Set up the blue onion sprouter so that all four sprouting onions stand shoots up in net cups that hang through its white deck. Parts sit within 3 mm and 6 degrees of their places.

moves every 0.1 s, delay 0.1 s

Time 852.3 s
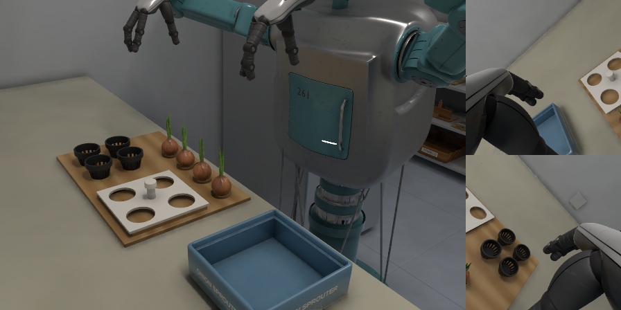C527 R452557516500600500425500433096t515488623i521606624m504606625e454541597 L515549440500600500575500567096t515512623i521394624m504394625e590520413

hold
R500501500 L500501500
Re501498502 Le501498500
R500501500e502494504 Le502495500
Re504491506 Le503492500
R500501500e504489507 L500501500e503491500
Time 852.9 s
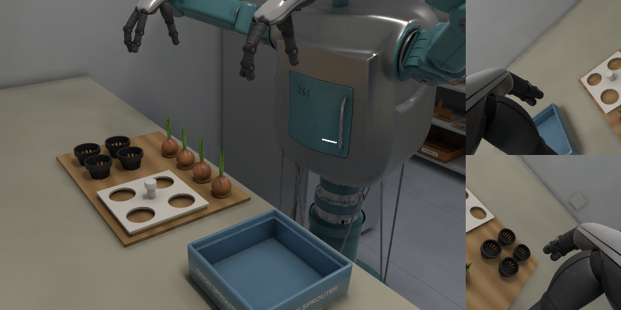C527 R452557516500600500425500433096t515488623i521606624m504606625e455539598 L515549440500600500575500567096t515512623i521394624m504394625e590518413

Re504488507 Le504490500
Re505488507 Le504489501
Re504489506 Le503490501
R500500500e504488506 Le503490500
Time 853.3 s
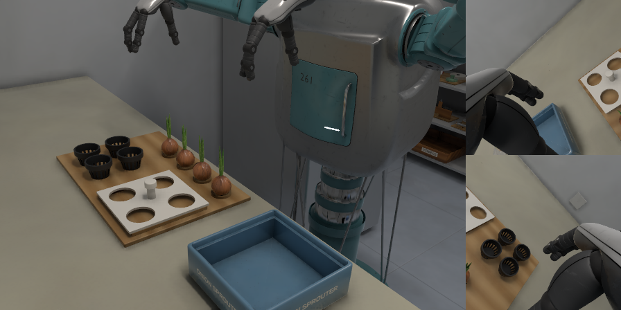C527 R452557516500600500425500433096t515488623i521606624m504606625e457534601 L515549440500600500575500567096t515512623i521394624m504394625e592514413

R500499500e504489505 L500500500e503491500
Re503492504 L500499500e502493501
R500500500e501496502 Le501496500
hold
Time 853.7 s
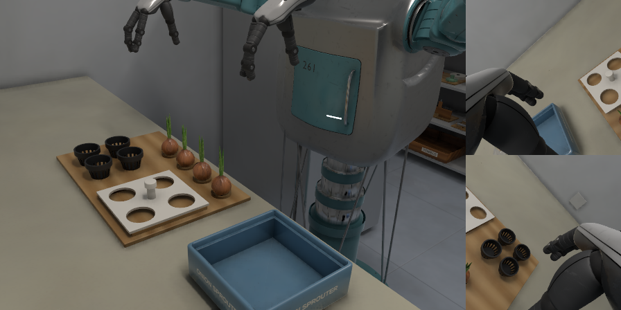C527 R452557516500600500425500433096t515488623i521606624m504606625e458530602 L515549440500600500575500567096t515512623i521394624m504394625e593511413

hold
hold
L500499500
hold
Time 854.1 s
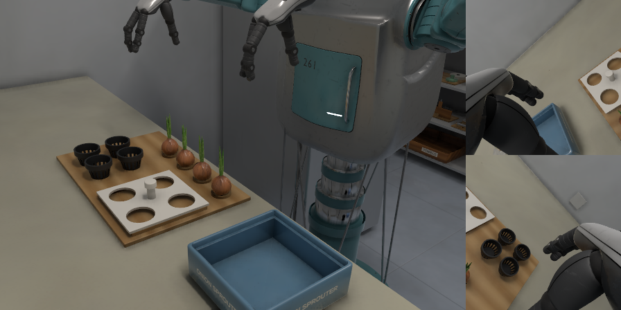C527 R452557516500600500425500433096t515488623i521606624m504606625e458530602 L515549440500600500575500567096t515512623i521394624m504394625e593511413

B501499497
B505496486
B510490469
B515485453
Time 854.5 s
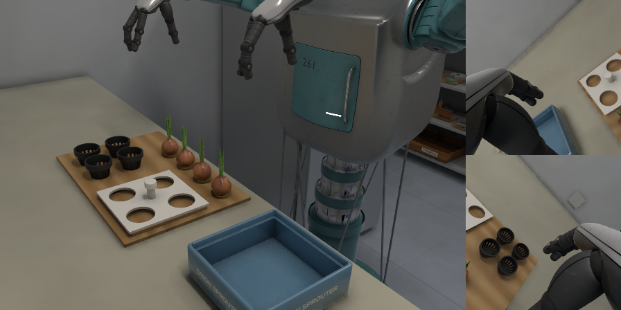C527 R450556520499600500423500436096t515488623i521606624m504606625e458530608 L511549441500600500576500564096t515512623i521394624m504394625e584511413

B518481442
B520480439
B519482442
B516485451
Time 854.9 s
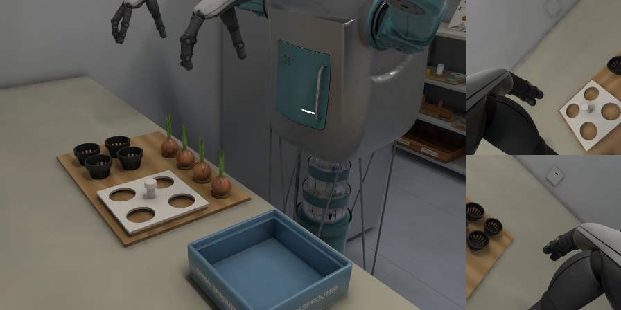C527 R435557547500600500412500452096t515488623i521606624m504606625e461530630 L480549459500600500588500548096t515512623i521394624m504394625e550511415

B511489464
B505494482
hold
hold
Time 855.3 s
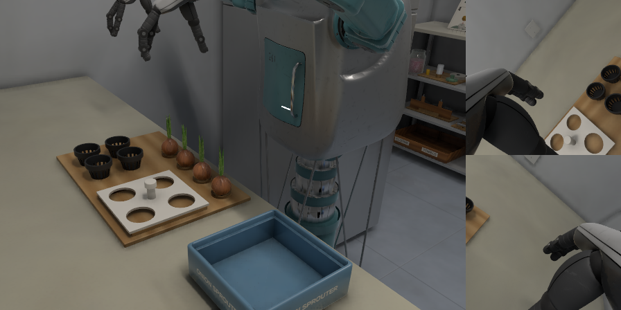C527 R432557558500600500409500458096t515488623i521606624m504606625e463530638 L470549466500600500591500542096t515512623i521394624m504394625e537511418

hold
hold
hold
hold
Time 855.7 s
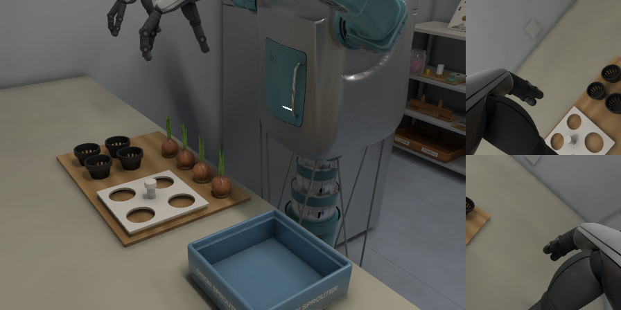C527 R432557557500600500409500458096t515488623i521606624m504606625e463530638 L471549466500600500591500542096t515512623i521394624m504394625e537511418

L497506493t500499500i500501500m500501500
L492514485t500494501i500506501m500507500
L489521478t500489501i500511501m500512500
L487525474t500485501i500514501m500512500
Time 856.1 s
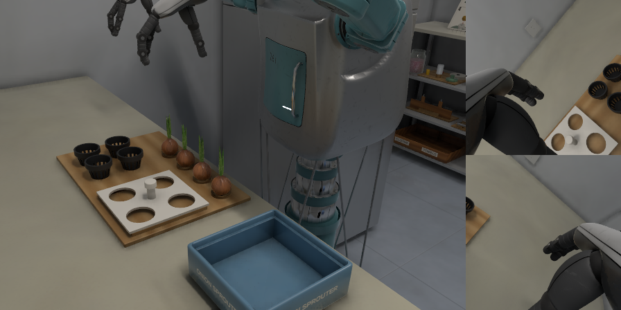C527 R432557557500600500409500458096t515488623i521606624m504606625e463530638 L469553462500600500591500542095t515508624i521399625m504398625e539515415

L486531472t500487500i500512500m500512500
L485536471t500488500i500511500m500512500
L486541473t500489500i500511500m500512500
L488543476t500494500i500505500m500505500e504521494
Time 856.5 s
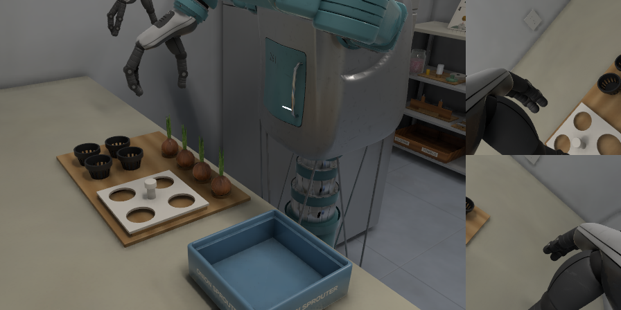C527 R432557557500600500409500458096t515488623i521606624m504606625e463530638 L462569448500600500591499542060t515490624i521416626m504415625e541525412

L490545481t500495500i500505500m500505500e502519496
L492545485t500495500m500502500e501519497
L495542490t500499500i500502500
L497537493t500497500i500503500m500502500
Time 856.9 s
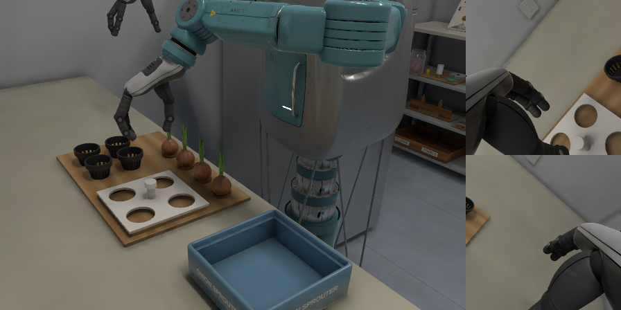C527 R432557557500600500409500458096t515488623i521606624m504606625e463530638 L458586442500600500591500542050t515485624i521421626m504419625e541533410

L498529497t500501500i500500499m500501500
L499522499i500499500
L500512500i500499500
L500504500
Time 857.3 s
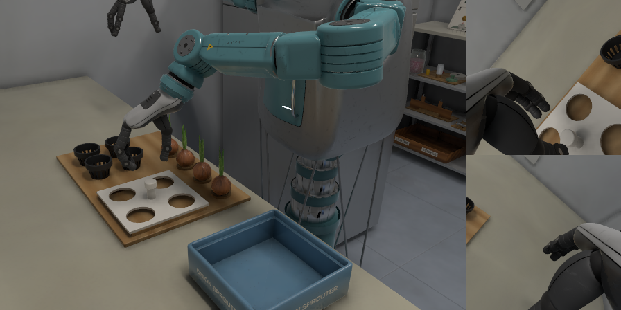C527 R432557557500600500409500458096t515488623i521606624m504606625e463530638 L458597441500600500591500542050t515485624i521421625m504420625e541538410

hold
hold
L500510500t500495500i500505500m500505500
L500520500
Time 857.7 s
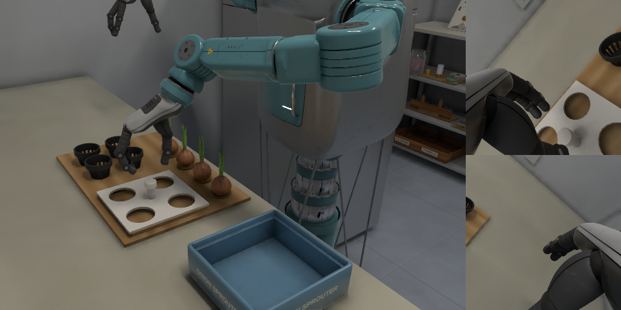C527 R432557557500600500409500458096t515488623i521606624m504606625e463530638 L458599441500600500591500542049t515485624i521422625m504421625e541539410

L500526500t500495500i500505500m500505500
L500526500t500496500i500505500m500505500e496510502
L501523500t500496500i500505500m500505500e498508501
L500517500t500496500i500505500m500505500e498507501
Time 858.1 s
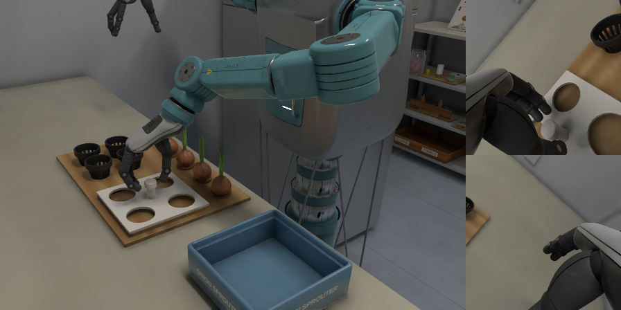C527 R432557557500600500409500458096t515488623i521606624m504606625e463530638 L458610441500600500591500542036t516479625i521429625m504428625e539543411

L500509500t500496500i500505500m500505500
Lt499495500i500505500m500505500
Lt499495500i500505500m500505500
L500500500t500495500i500505500m500505500
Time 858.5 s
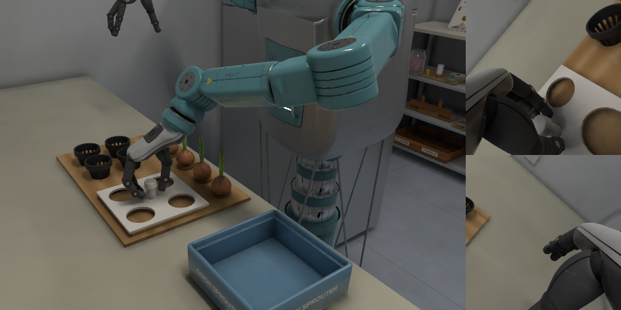C527 R432557557500600500409500458096t515488623i521606624m504606625e463530638 L458612441500600500591500542025t515474625i521435625m504434625e539544411

Lt500495500i500505500m500505500
Lt500495500i500505500m500505500
Lt500495500i500505500m500505500
Lt500495500i500506500m500505500
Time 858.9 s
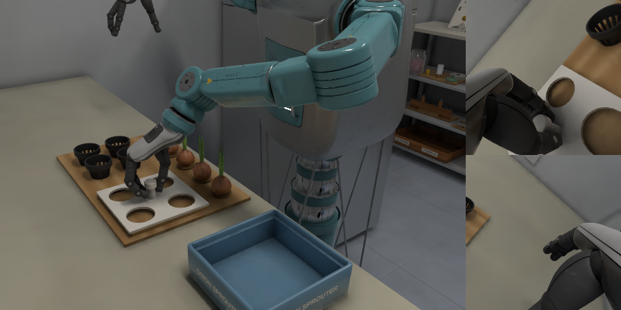C527 R432557557500600500409500458096t515488623i521606624m504606625e463530638 L458612441500600500591500542013t515469625i521440626m504440626e539544411

Lt500499500i500504500m500506500
Lt500495499i500503499m500501499
Lt501488496i500506497m500502498
Lt502482494i499509496m500503497
Lm500505497
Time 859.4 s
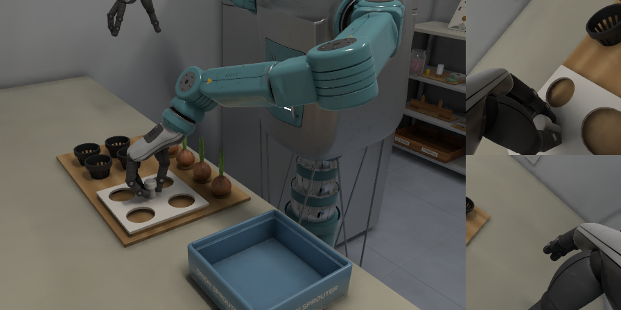C527 R432557557500600500409500458096t515488623i521606624m504606625e463530638 L458612441500600500591500542010t515466624i521442625m504442625e539544411

Lt501487496
L500498500t501490497i500508497m500505498
L502491498
L504482496
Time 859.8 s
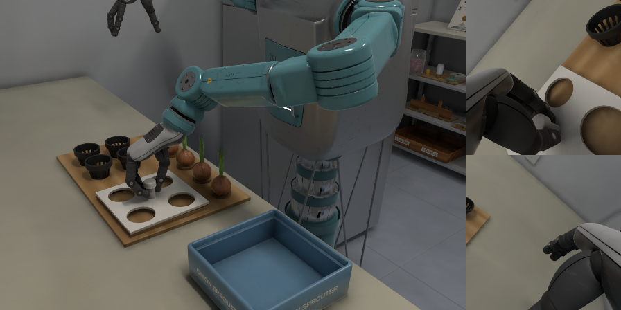C527 R432557557500600500409500458096t515488623i521606624m504606625e463530638 L458610440500600500591500542009t515466624i522443625m504442625e540544411

L511475489
L520474481500500499500t500489497i499506498
L529477472t500487496m501506497
L535482467500500498500t499487496i499504499m501508497e545489489
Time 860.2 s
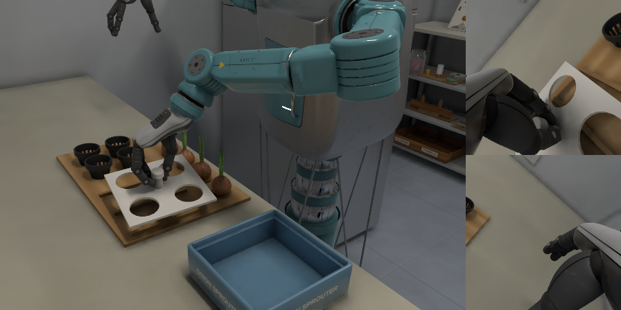C527 R432557557500600500409500458096t515488623i521606624m504606625e463530638 L468600431501600500591499542003t517462623i521449623m504440626e551539407

L538487463500500497500i499505498e549492491
L539491462m501510496e549496495
L540495462499500497500
L540495462499500497500
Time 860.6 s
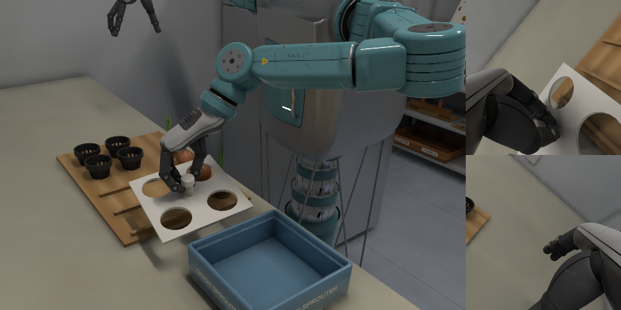C527 R432557557500600500409500458096t515488623i521606624m504606625e463530638 L483596417504600499591497542002t517462623i520450623m504440626e572537404

L540496462500500497500
L540496462500500498500
L540497462499500498500
L539497463499500498500
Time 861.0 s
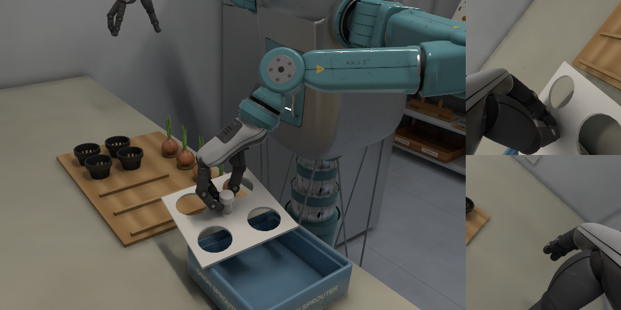C527 R432557557500600500409500458096t515488623i521606624m504606625e463530638 L502595398507600499591494542002t517462623i520450623m504441626e591539407

L535498466500500498500
L530500471500500498500t497490497i500504499
L523502478
L516504484
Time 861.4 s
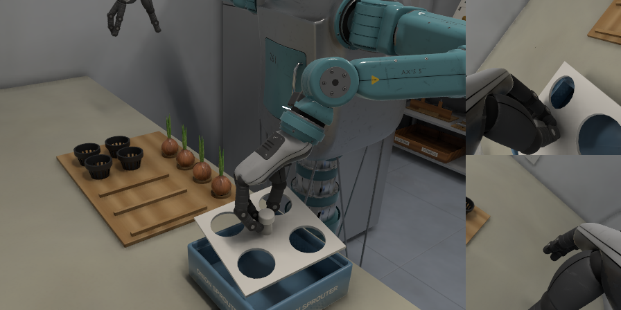C527 R432557557500600500409500458096t515488623i521606624m504606625e463530638 L513595388509600499590492542002t516462624i520451623m504441626e602540411

L509503491m500511495
hold
hold
hold
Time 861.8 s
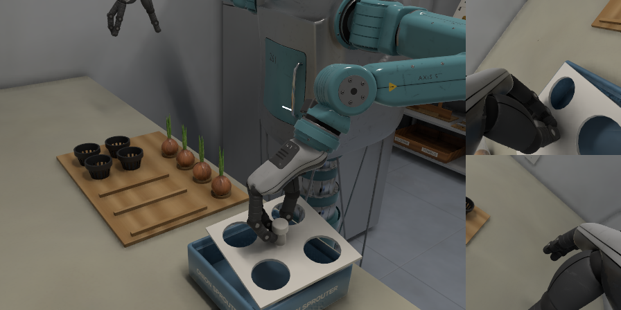C527 R432557557500600500409500458096t515488623i521606624m504606625e463530638 L515596386509600499590492542002t516463624i520451623m503441626e603540411

L499501502497498499500
L498501503495497498500
L498501503493496498500
L497501503492495498500t497489496m501511495
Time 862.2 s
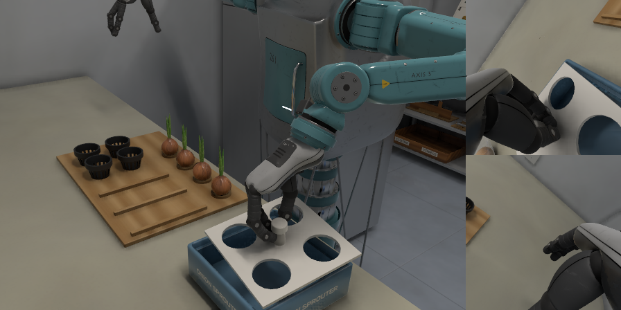C527 R432557557500600500409500458096t515488623i521606624m504606625e463530638 L515596386511599493589493546002t516463624i520451623m503441626e603540411

L497502503492494499500
L498502503492495499500
L498501503493496498500
L498501503495497499500
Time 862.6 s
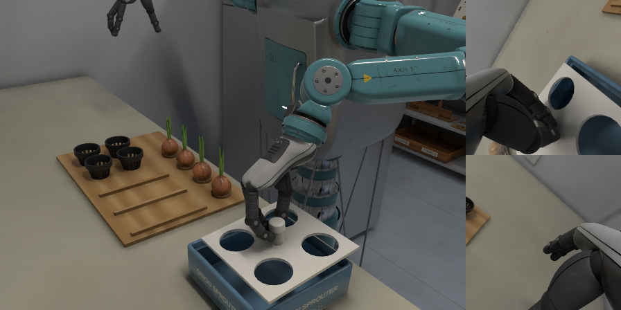C527 R432557557500600500409500458096t515488623i521606624m504606625e463530638 L514597387514597482585497553002t516463624i520451623m503441626e600540410

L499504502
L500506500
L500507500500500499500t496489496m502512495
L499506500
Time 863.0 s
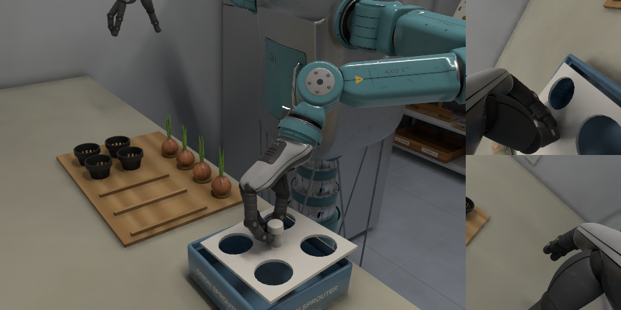C527 R432557557500600500409500458096t515488623i521606624m504606625e463530638 L513599387515597481584498554002t516463624i520451623m504441626e599540409

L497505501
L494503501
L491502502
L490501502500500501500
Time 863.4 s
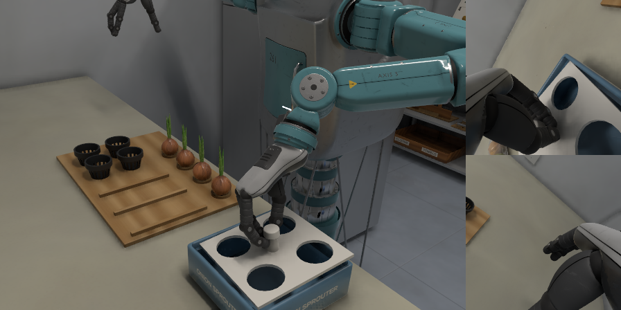C527 R432557557500600500409500458096t515488623i521606624m504606625e463530638 L511601388515597481584498554000t515462624i520451623m505444625e597540408

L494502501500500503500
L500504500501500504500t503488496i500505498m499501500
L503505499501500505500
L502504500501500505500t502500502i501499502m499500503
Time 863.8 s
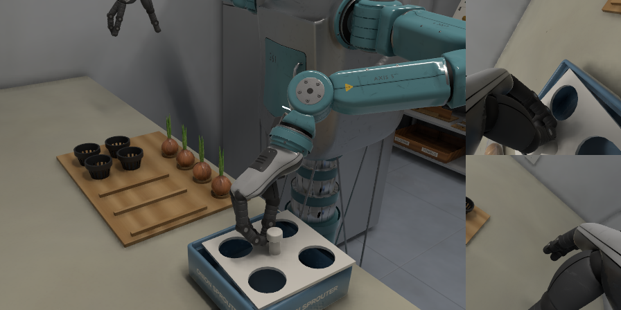C527 R432557557500600500409500458096t515488623i521606624m504606625e463530638 L510602388510598481584502554000t513458623i521450623m504449623e597540409

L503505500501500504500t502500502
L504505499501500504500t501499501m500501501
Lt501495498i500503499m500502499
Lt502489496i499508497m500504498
